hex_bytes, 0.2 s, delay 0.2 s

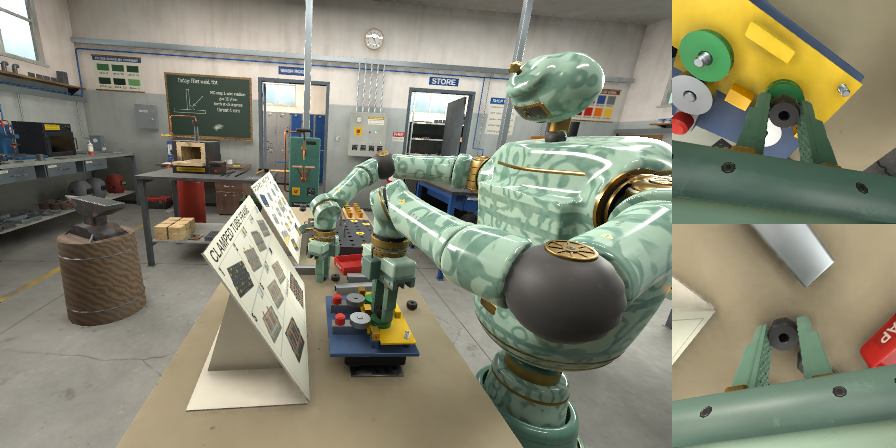R -20 408 856, 0 100 0, 44 0 90, 26. L 105 318 526, -1 100 -1, 41 -1 -91, 26. Base. Camera 1264, 1 27 96, 100 -5 0

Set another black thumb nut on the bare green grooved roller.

800800800800800800FFF7FC7FE8017FA7EDD1AFFF800800800
